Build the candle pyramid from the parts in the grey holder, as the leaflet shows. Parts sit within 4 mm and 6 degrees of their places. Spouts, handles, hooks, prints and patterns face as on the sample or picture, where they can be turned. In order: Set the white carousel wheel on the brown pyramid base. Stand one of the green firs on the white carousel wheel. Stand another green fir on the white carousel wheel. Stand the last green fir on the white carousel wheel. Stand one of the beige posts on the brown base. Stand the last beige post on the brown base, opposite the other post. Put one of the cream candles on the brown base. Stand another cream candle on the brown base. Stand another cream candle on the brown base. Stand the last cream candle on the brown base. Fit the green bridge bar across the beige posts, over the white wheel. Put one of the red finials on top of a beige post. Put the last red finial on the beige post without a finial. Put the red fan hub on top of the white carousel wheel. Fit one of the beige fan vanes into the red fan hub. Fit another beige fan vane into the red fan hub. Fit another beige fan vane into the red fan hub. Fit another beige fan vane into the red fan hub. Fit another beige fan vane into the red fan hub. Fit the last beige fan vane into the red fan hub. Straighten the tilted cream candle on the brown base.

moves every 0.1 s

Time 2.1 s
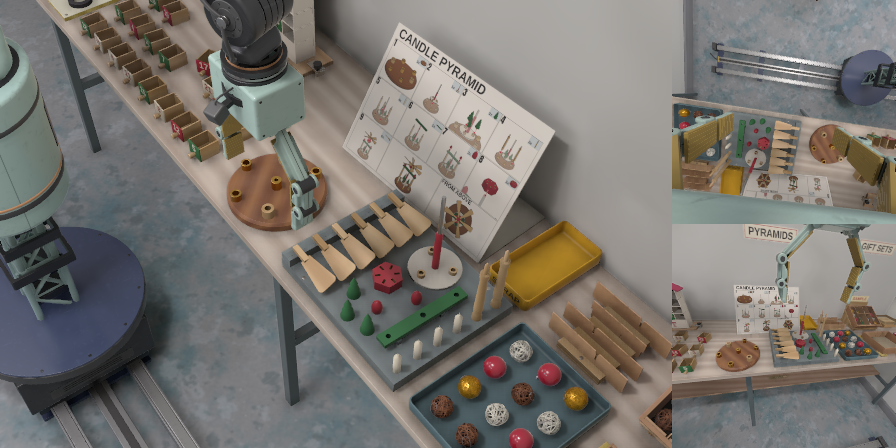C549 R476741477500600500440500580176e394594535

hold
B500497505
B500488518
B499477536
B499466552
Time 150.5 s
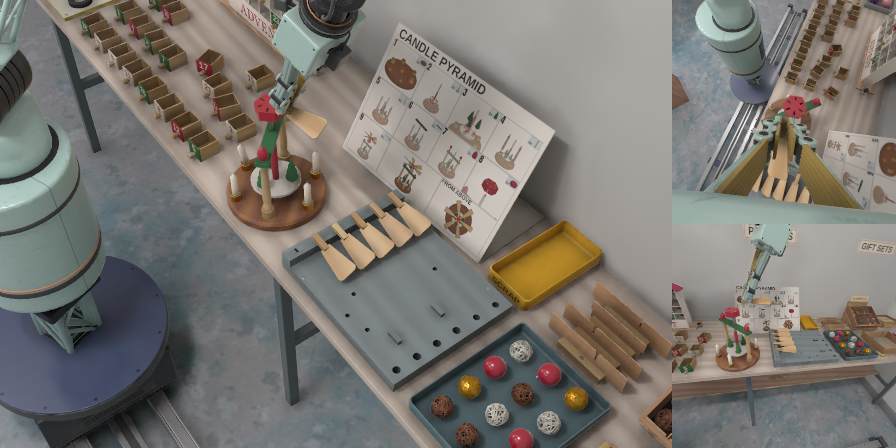C549 R479749543467591525564502577010e407616546

R496500529
R498507515503500501500
R500509505
R501508500
R500505500
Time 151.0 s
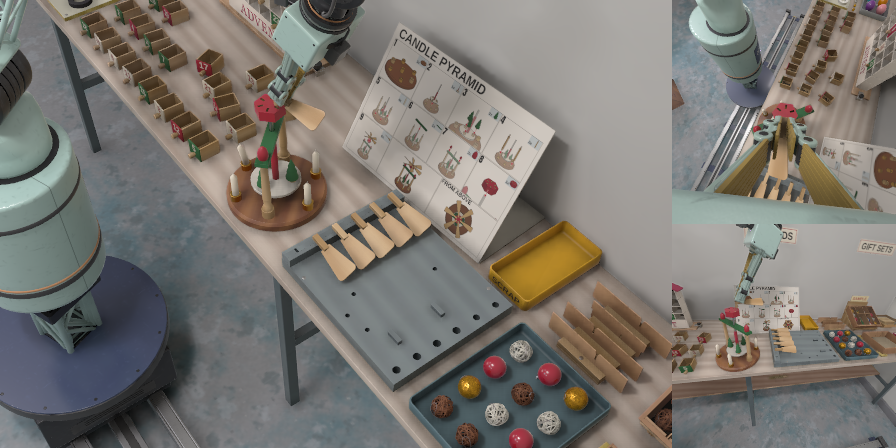C549 R479752548466590527564500577010e408616549

hold
R500500500
hold
hold
R500501500
R500502500
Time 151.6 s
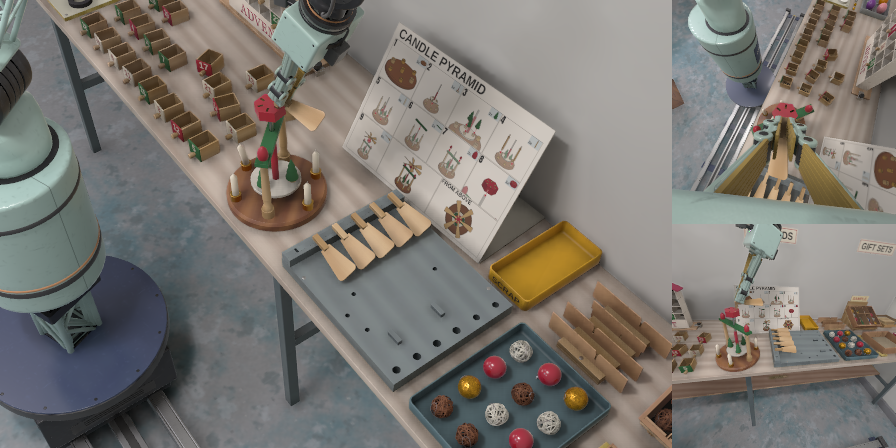C549 R479752548466590527564500577010e408616549

R500502500
R500502500
R500503500
R500504500
R500504500
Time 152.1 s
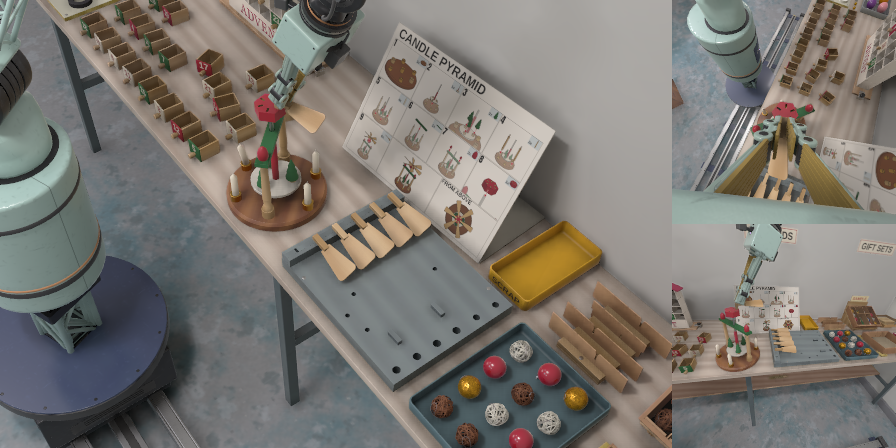C549 R479754548466590527564500577010e409617548

R500504500
hold
hold
hold
R500503500
R500506500
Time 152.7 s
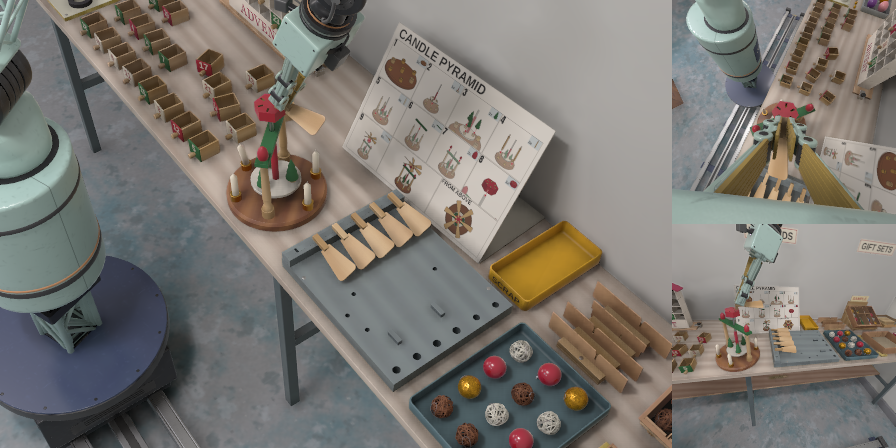C549 R479755548466590527564500577010e409617548

R500507500
R500507500
R500507500
R500506500
R500505500
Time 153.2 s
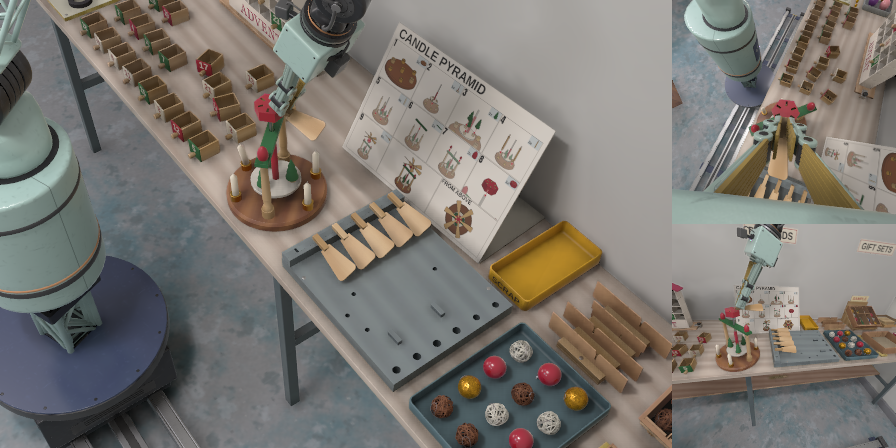C549 R479758548466590528564500577010e411618548

hold
R500503500
hold
R500501500
R499499500
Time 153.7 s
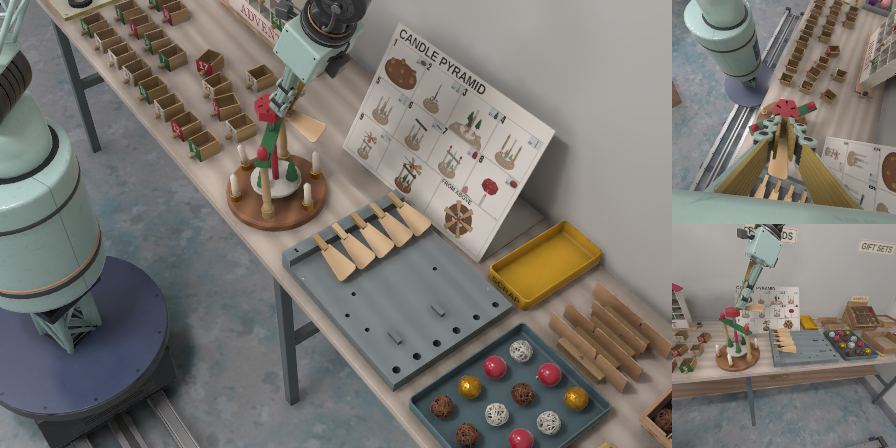C549 R479758548466590527564500577010e411618548

hold
hold
hold
R501500500500500500510
R501500500500500500506
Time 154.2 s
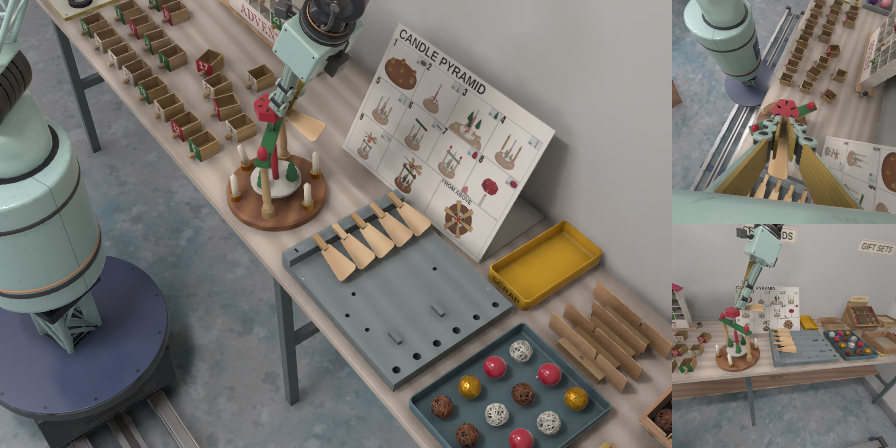C549 R479758548467590527564500577011e410618548

R500500500
hold
hold
hold
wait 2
R500489499
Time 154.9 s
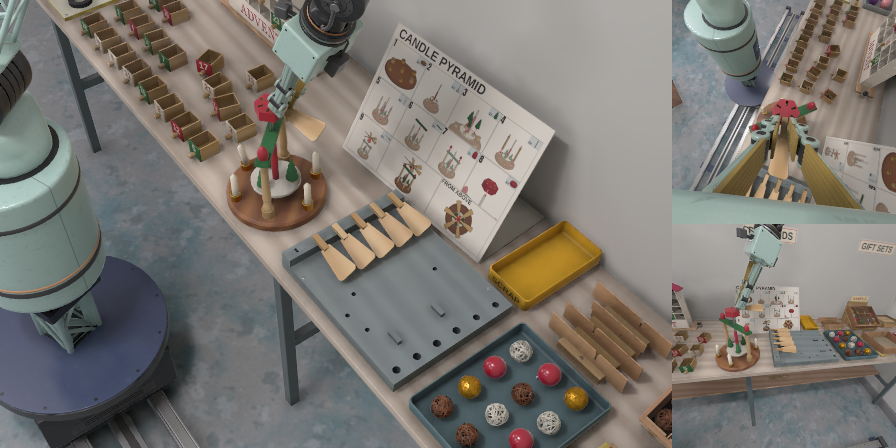C549 R479758548467590527564500577017e410618548

R501478497
R504470490500501500500
R509472480500502501500
R514483467501504501500
R518500457501506501500
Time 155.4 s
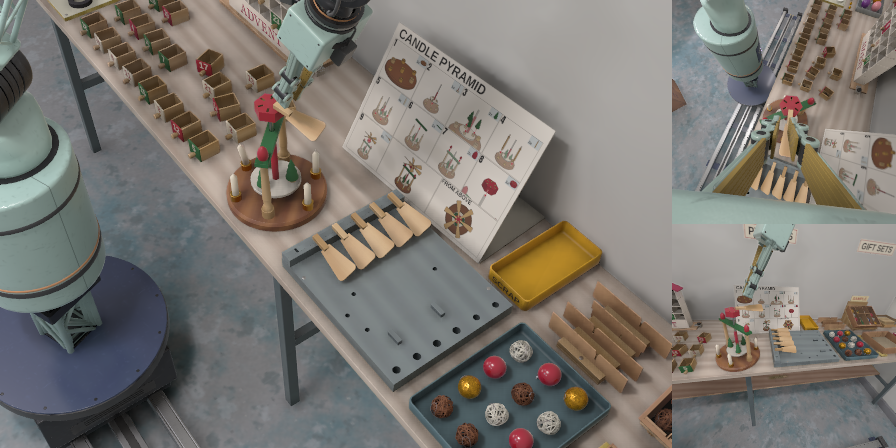C549 R483746538468590529567500574017e408617545

R520519452501508501500
R520532453500508501500
R518542457500508500500
R516549462500508499500
R513554469499508499500
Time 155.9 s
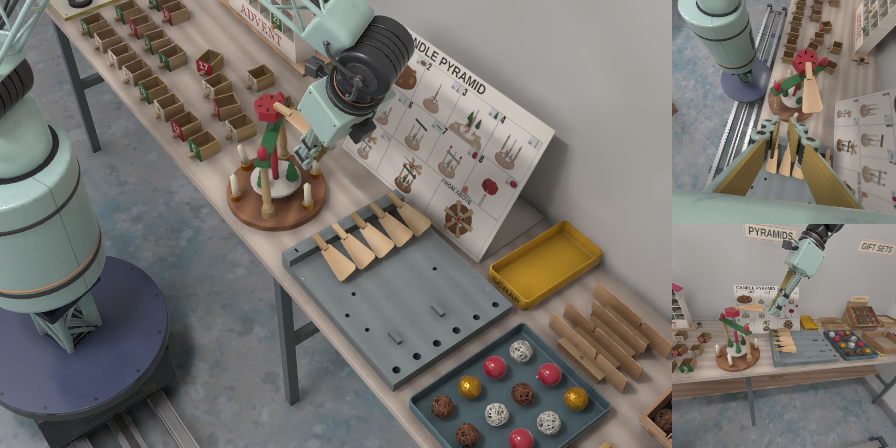C549 R492765516471589536577500564017e422629529

R511558475499507499500
R507560483498505499500
R504562489
R502560496498501498500
R501557499
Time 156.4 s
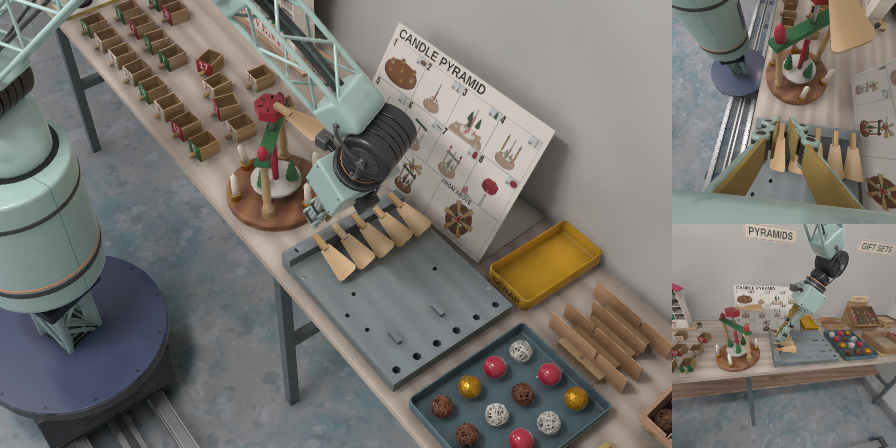C549 R495796510473589537581500559017e436643518

R500544500
R500531500
R500518499
R500512500
hold
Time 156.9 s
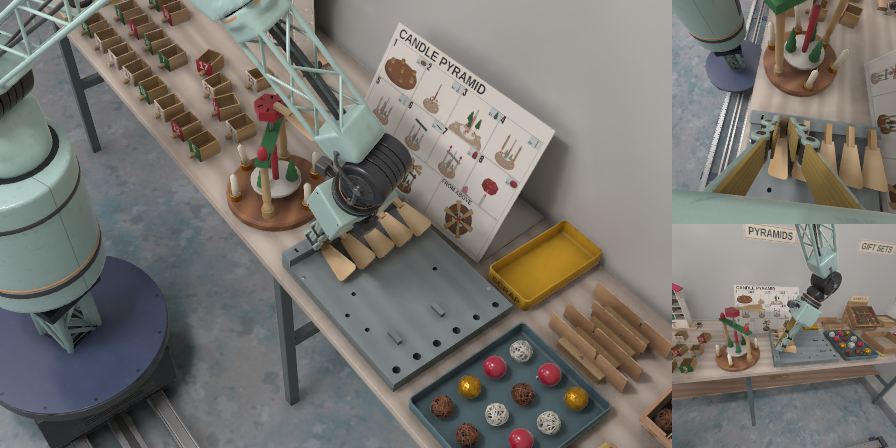C549 R495808510474589536581500559017e442649515

hold
hold
hold
R500501500500500500483
hold
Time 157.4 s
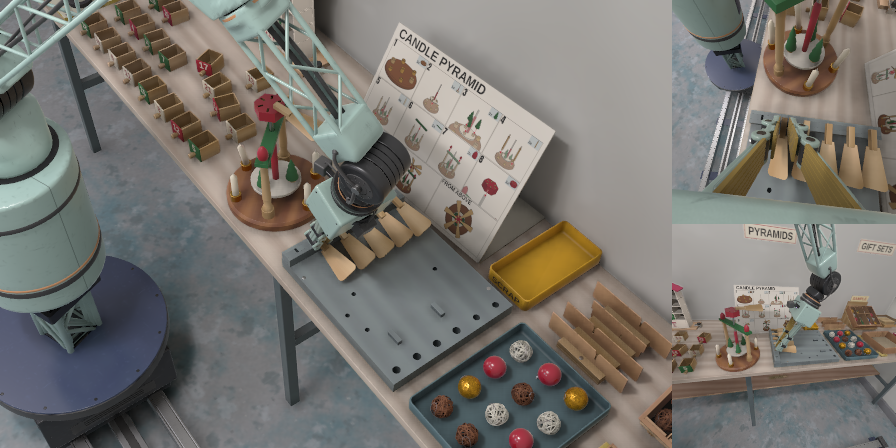C549 R495808510474590536581500559016e442649515

hold
hold
hold
hold
R500491500
R500481500
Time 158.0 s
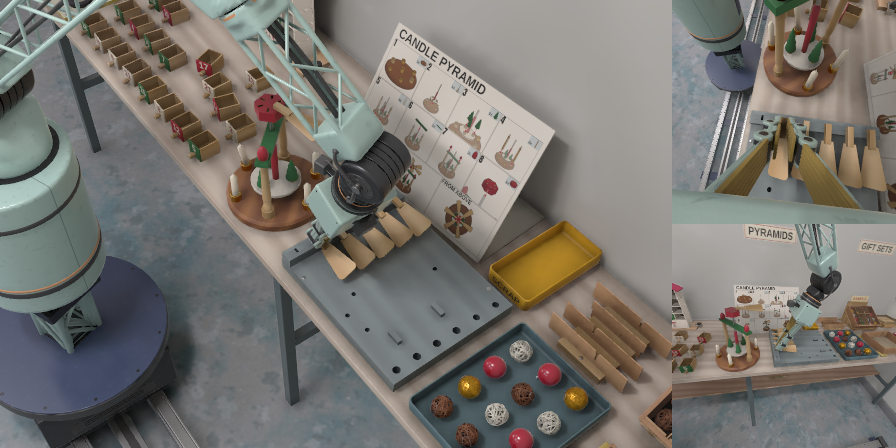C549 R495806510474590536581500559010e441649515

R500470500
R499465501500498500500
R499453503500490501500
R498443505500482501500
R497437509500473501500
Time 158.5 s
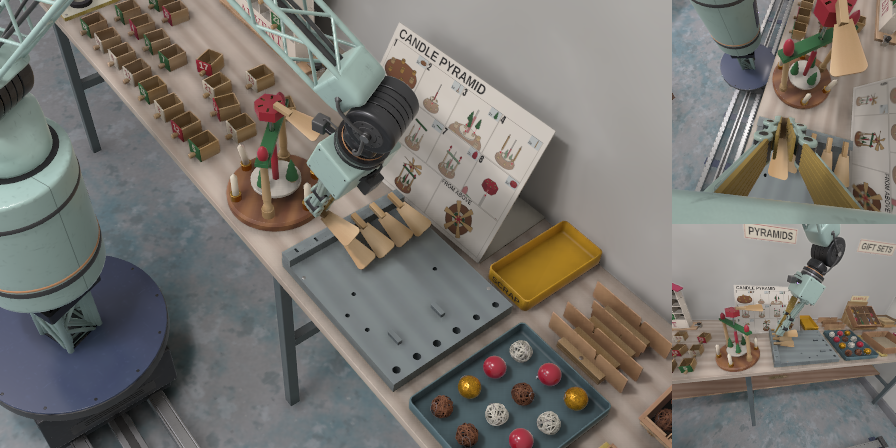C549 R495783511470590530570499572010e433639522

R496437513500468501500
R494439520500465502500
R492441526500464502500
R490446534500465502500
R488453541500465502500
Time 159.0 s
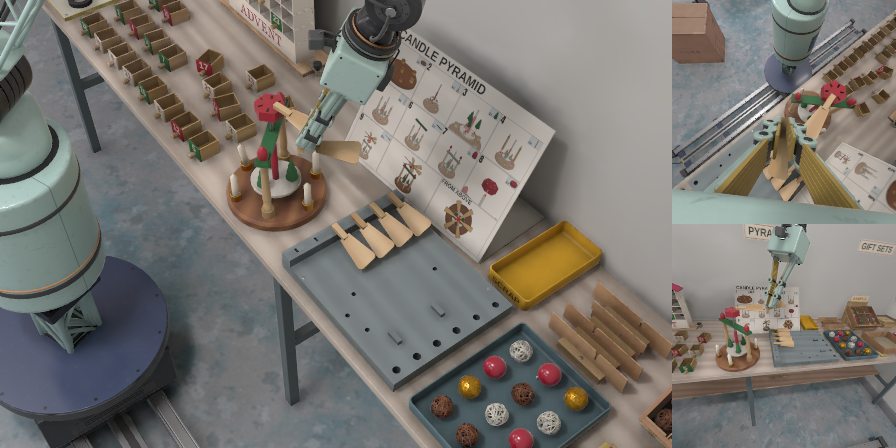C549 R491752524459591507515500599010e423626542

R486464550500465502500
R484475556501466502500
R483490559501472502500
R483503557501480502500
R487514545502490501500
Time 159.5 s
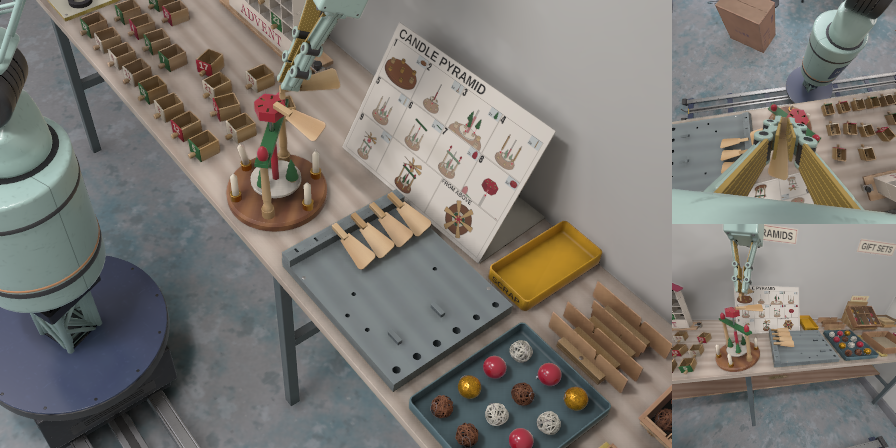C549 R482745552460590484465501594010e411617564

R491520531
R496518514
R499513505
R500507500
R500504500
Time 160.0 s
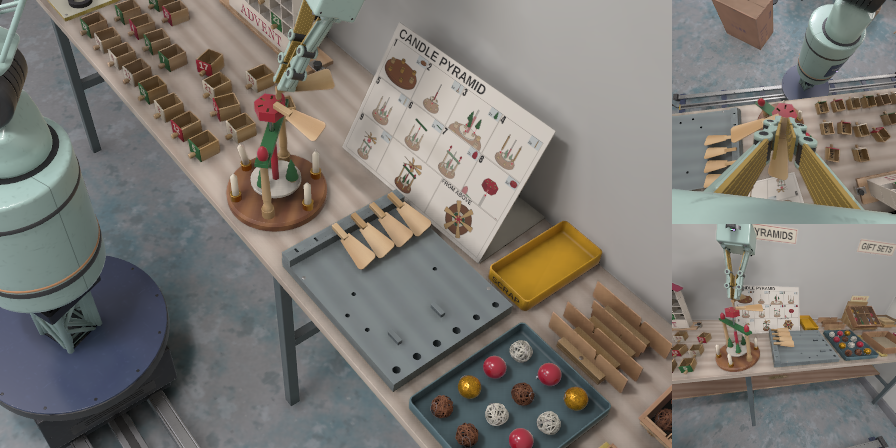C549 R480752558459590486465499594010e412617567

R500502500
hold
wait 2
R500501499
hold
R500502499
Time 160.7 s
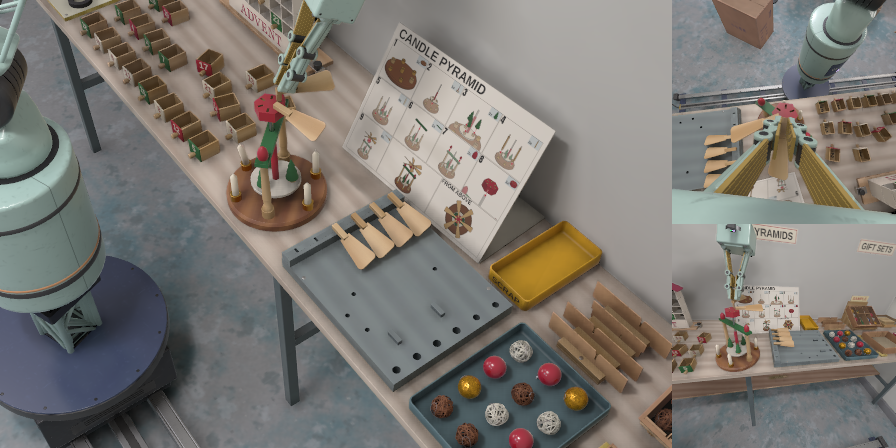C549 R480753557459590486465499594010e412617567

R500502500
R500503500
R500503500
R500504500
R500504500
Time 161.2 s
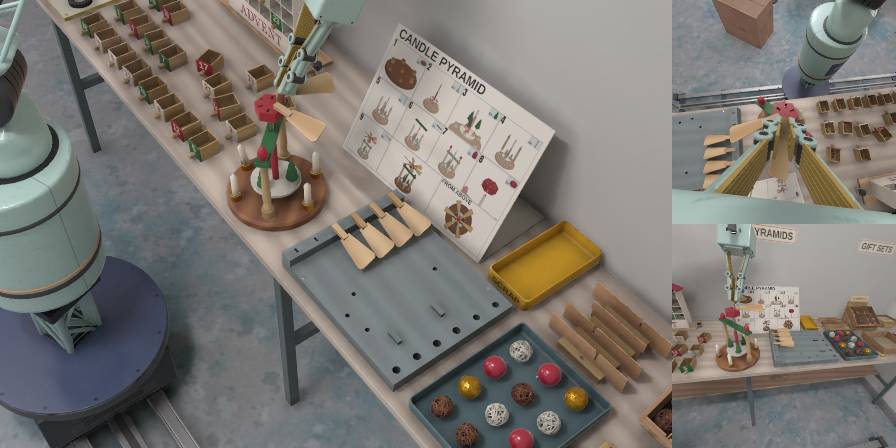C549 R480754557459590486465499594010e413618567

R500503500
hold
hold
R500503500
R500505500
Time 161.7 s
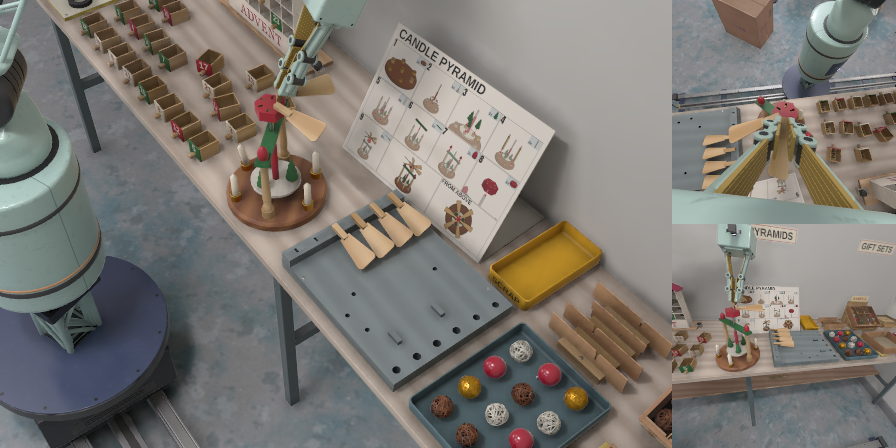C549 R480755558459590486465499594010e413618567

R500507500
R500507500
R500507500
R500506500
R500505500
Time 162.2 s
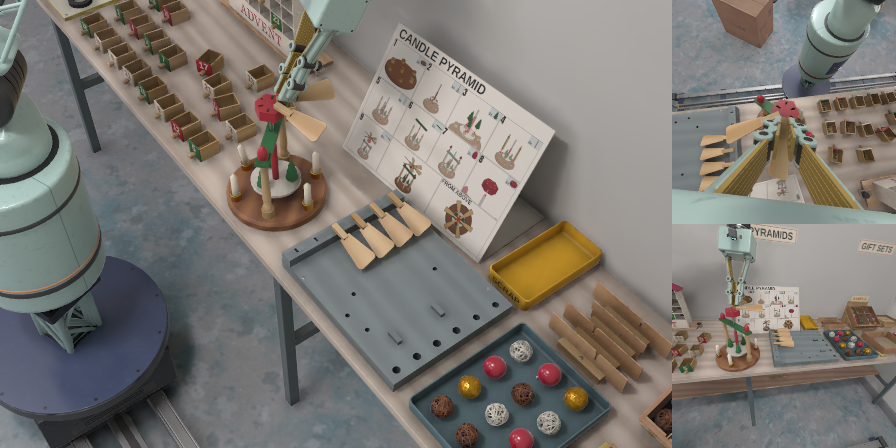C549 R480758558459590486465499594010e415619567

R500504500
hold
hold
R500501500
R500500500
hold
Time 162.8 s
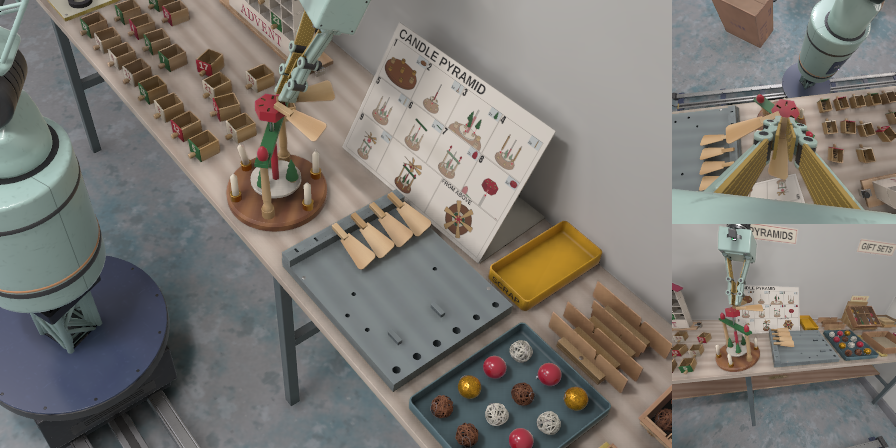C549 R480758558459590486465499594010e415619567

hold
R500500499500500500510
R500500500500500500506
R500500500
hold
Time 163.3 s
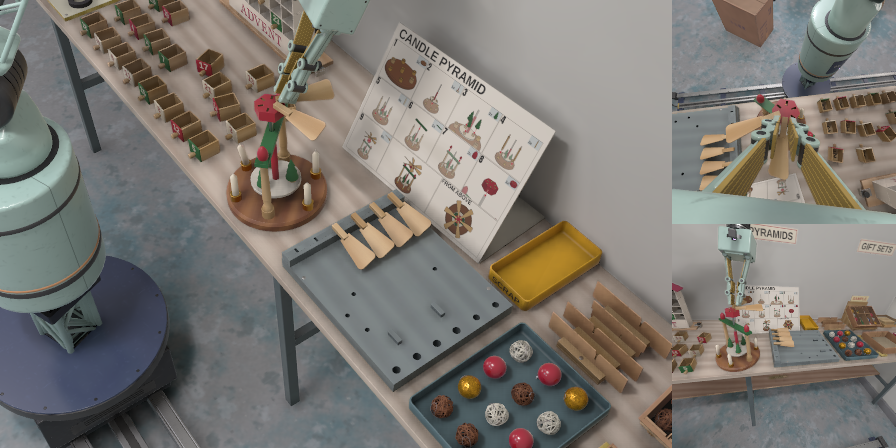C549 R480758558460590486465499594017e414619567

hold
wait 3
R501487499
R502473496500501500500
R507459486500506500500
R514457474500513501500
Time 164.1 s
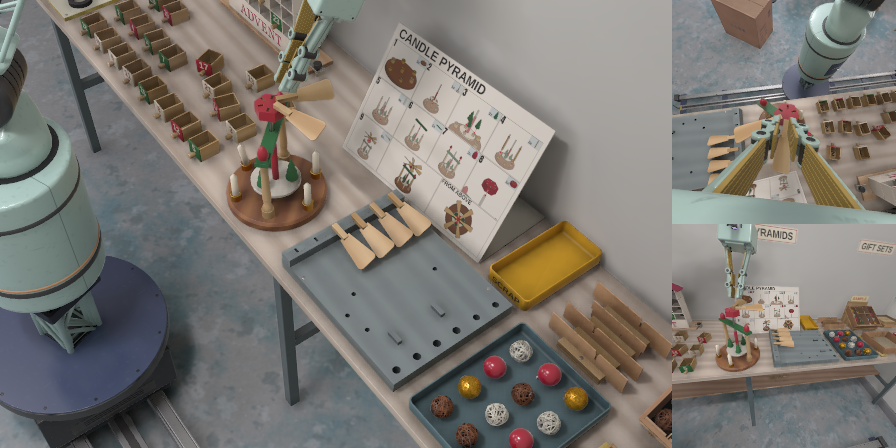C549 R482748555460591487468499595017e411617566

R523468460500523501500
R528485450500530502500
R530509446500533502500
R529529449499534502500
R524546456499534501500
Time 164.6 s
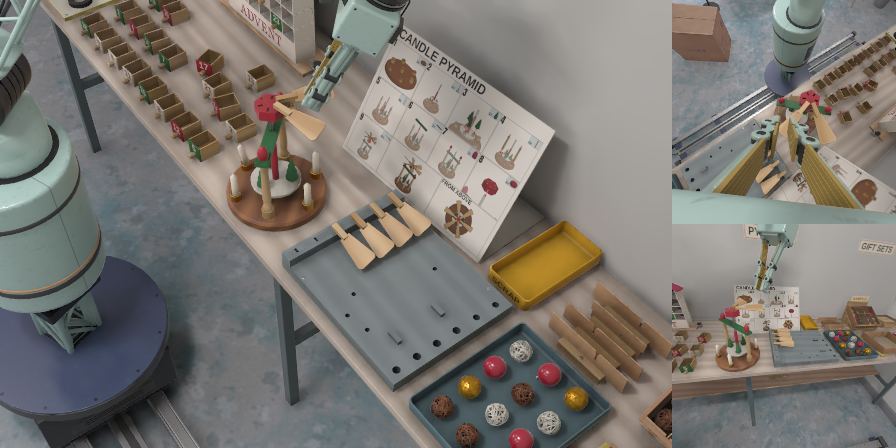C549 R496744532457590509519499598017e424626547

R520556464499534501500
R515561472499534500500
R513565479499534499500
R509567485499531498500
R506568489499527498500
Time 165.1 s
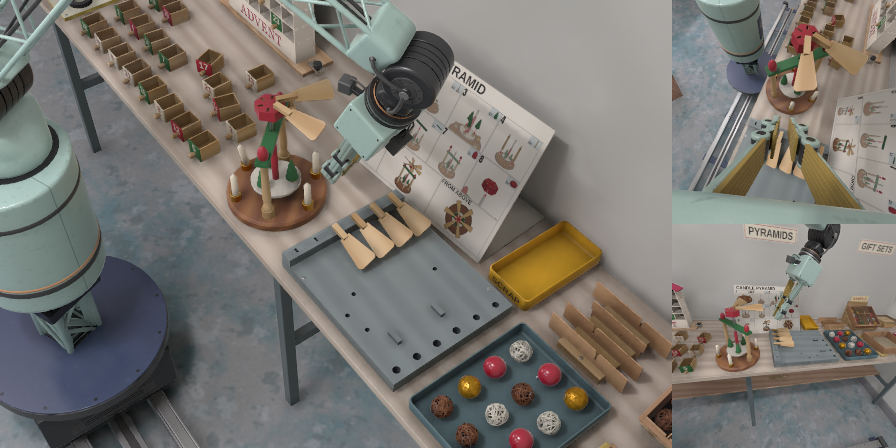C549 R503772519465589531567500574017e437640527

R504568494498517498500
R502565497498508498500
R501553500
R500538499499501498500
R500524500
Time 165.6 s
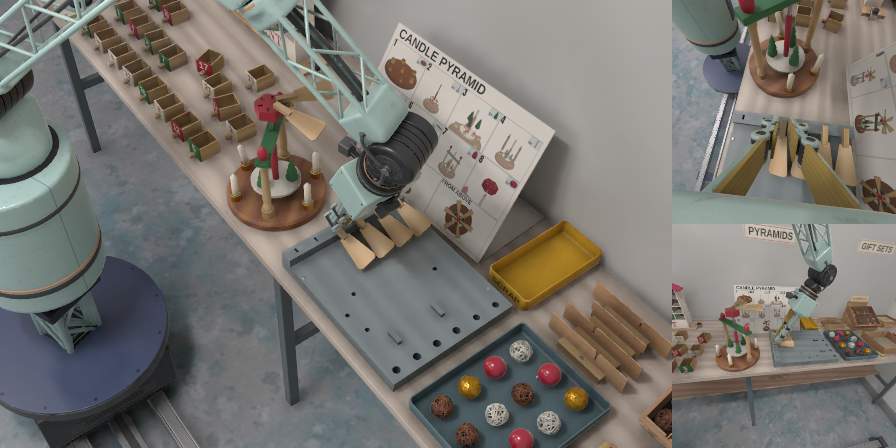C549 R505804516473589537581500559017e446651519

R500515500
R500507500
hold
hold
R500500500499500500483
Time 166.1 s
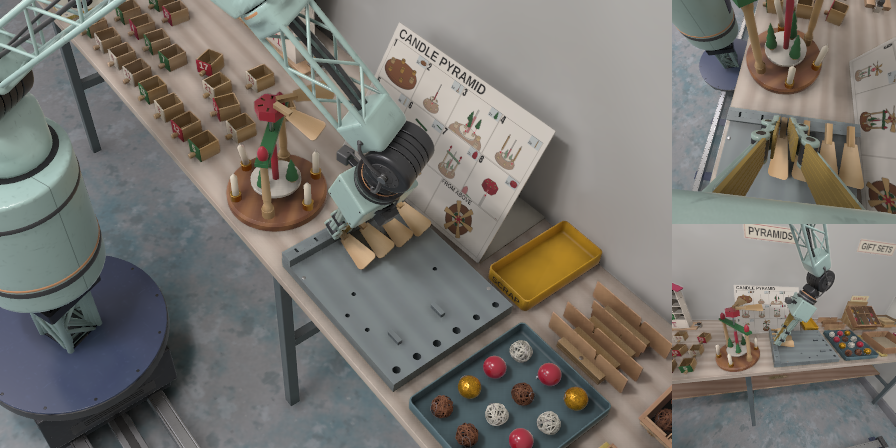C549 R505808516474589536581500559017e447652519

hold
hold
hold
hold
hold
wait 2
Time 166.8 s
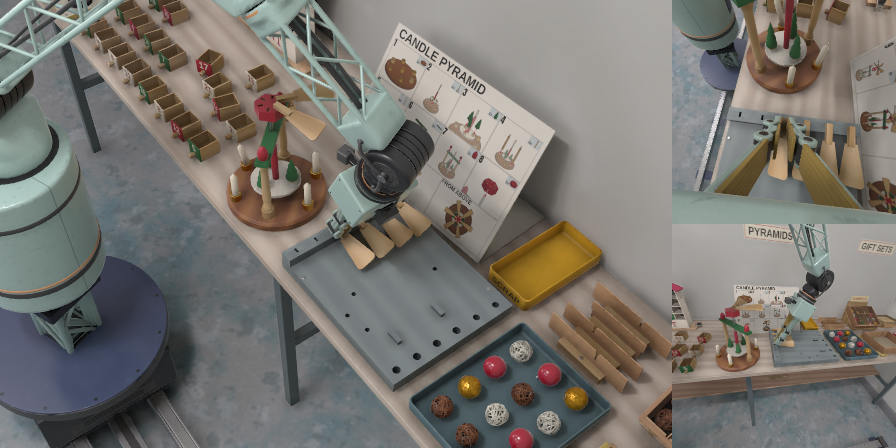C549 R505808516474590536581500559010e447652519

R500491500
R500480500
R499468500
R499461501500497500500
R499451502501487500500
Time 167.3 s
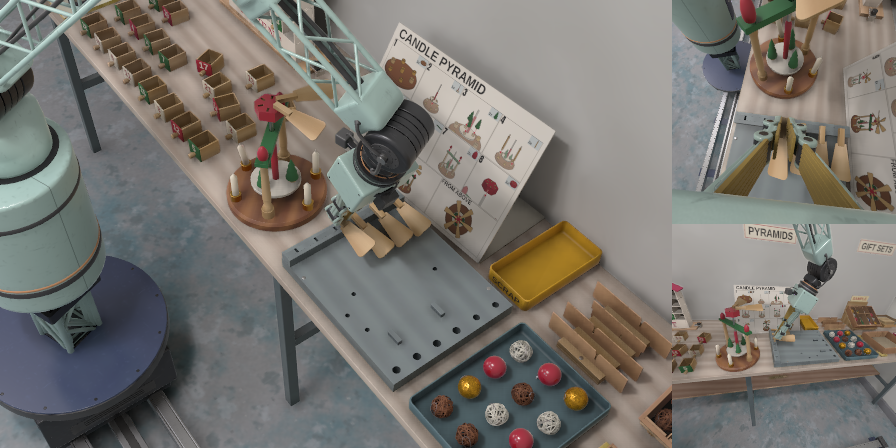C549 R504797516474590535580500559010e442646522

R498445503501476501500
R497446504500467502500
R496451506500463502500
R495455508500461502500
R494455509499461502500
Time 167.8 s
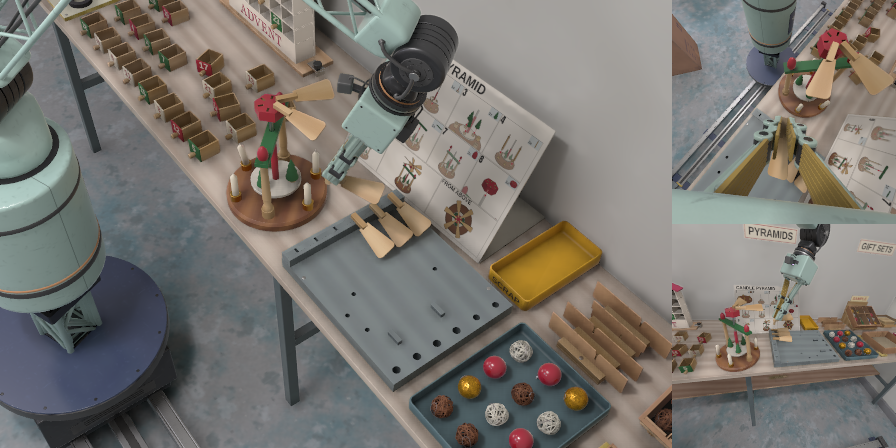C549 R503772518462590520543499590010e437638535

R493456511499461501500
R491458514499461501500
R488460517499461502500
R487461521499461502500
R485465525500461501500
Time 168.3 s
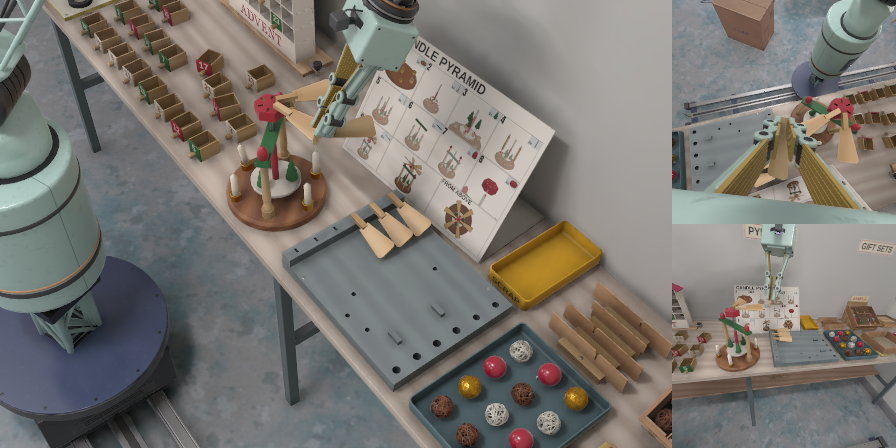C549 R497748526459590486468500595010e424625553

R482470529500462501500
R479477532500462501500
R478483535500462501500
R476492537501463500500
R475500539502464500500
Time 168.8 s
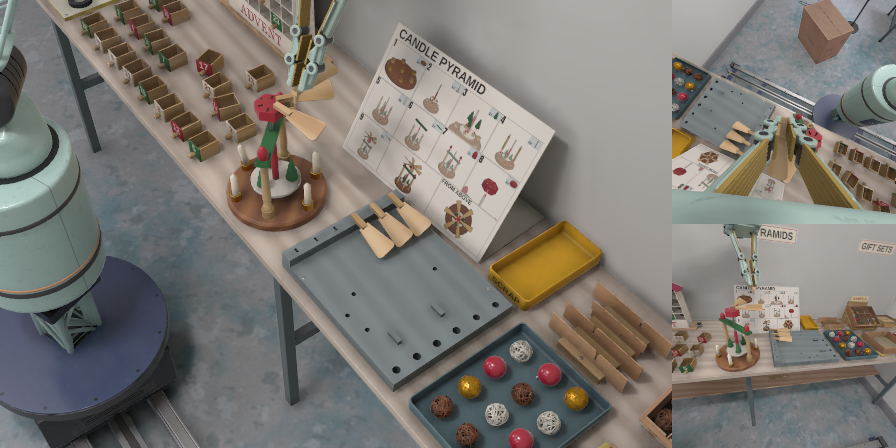C549 R486738543477590462414500551010e399611570

R473511543502468500500
R472520546502475501500
R476527538502486501500
R483528526
R492522513
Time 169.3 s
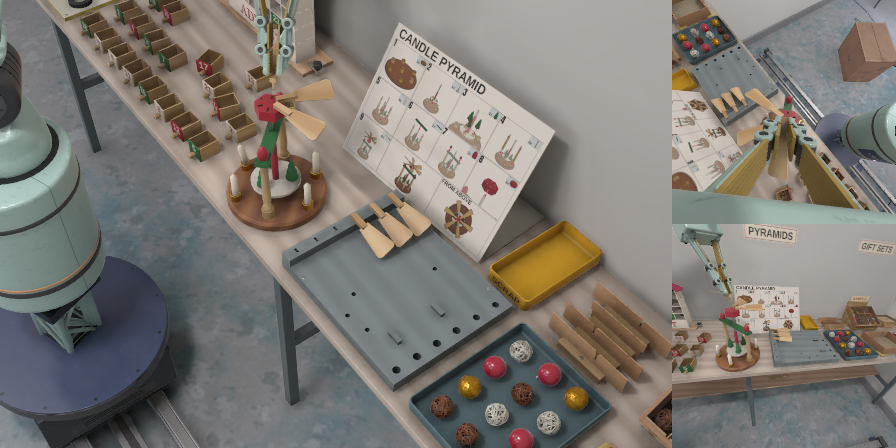C549 R474748563494589455401501515010e384606578

R498515505
R501508500
R500504499501500500500
R500501499
hold
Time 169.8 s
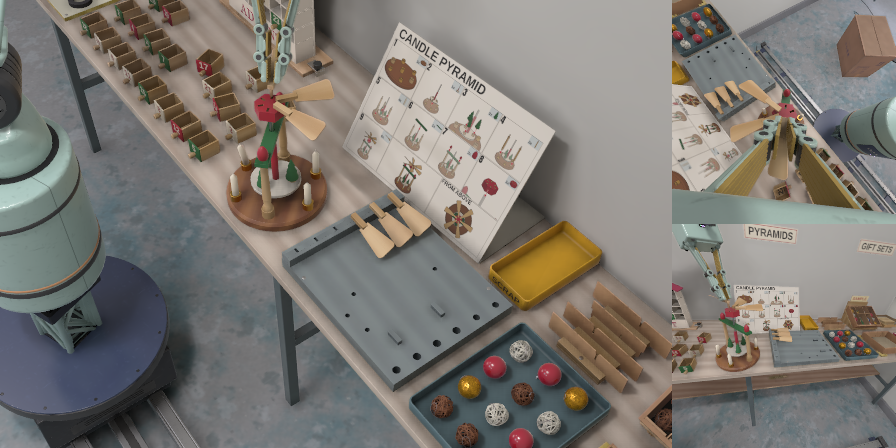C549 R473752564492590457401499516010e386607578

hold
R500501500
R500502500
R500503500
hold
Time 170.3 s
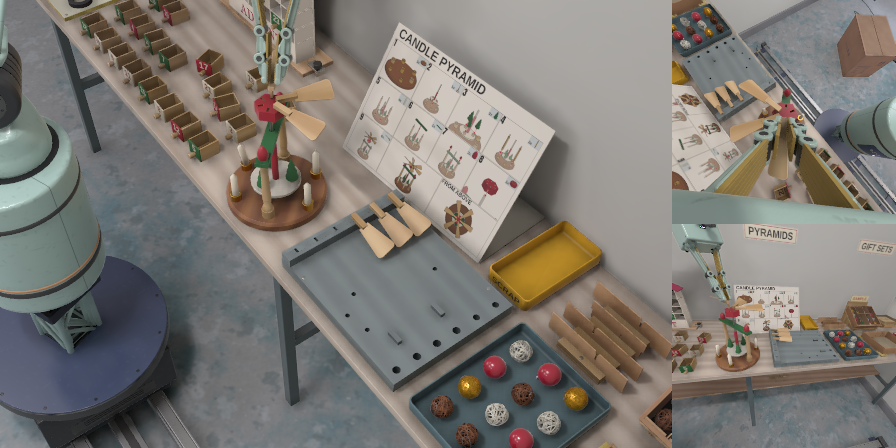C549 R473753564492590457401499516010e387607578

R501503500
R500503500
R500504500
R500504500
hold
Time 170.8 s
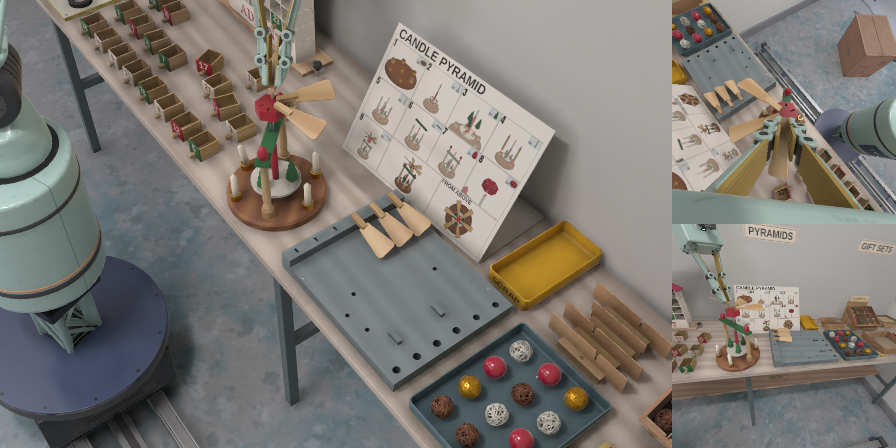C549 R473754564492590457401499516010e388607578

hold
hold
hold
R499503500
R499506500
R500508500
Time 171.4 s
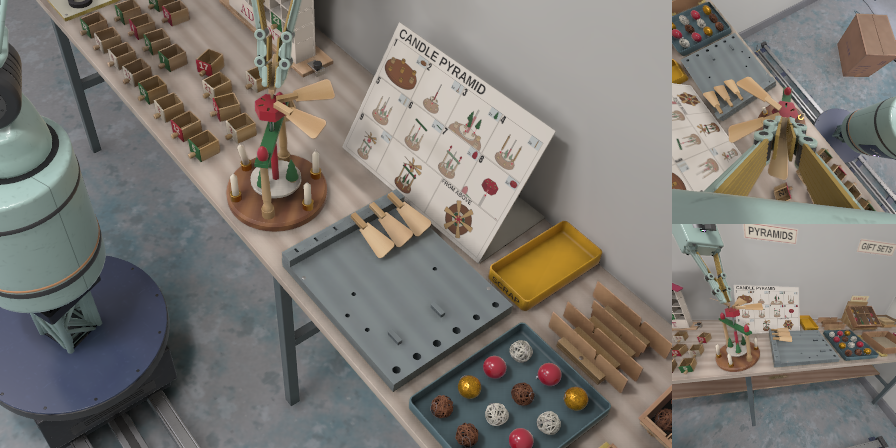C549 R473755564493590457401499516010e388608579

R500507499
R500506499
R500506500
R500506500
R500504500
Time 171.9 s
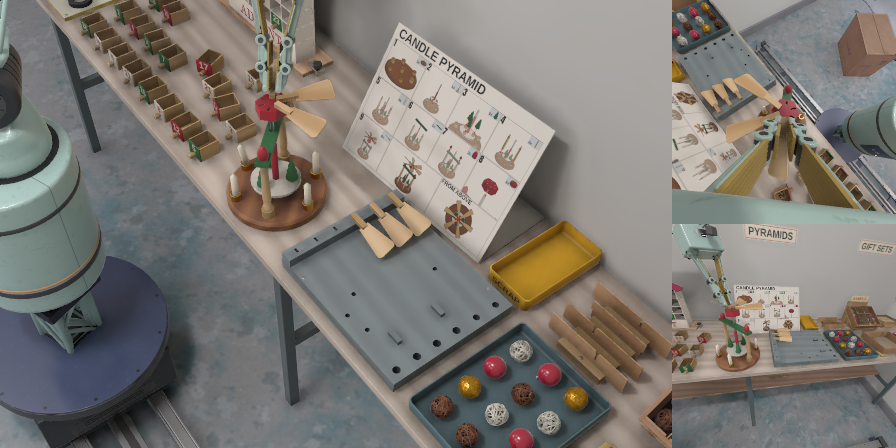C549 R473758564492590457401499516010e390608579

hold
R500503499
R500501499
R500500499
hold
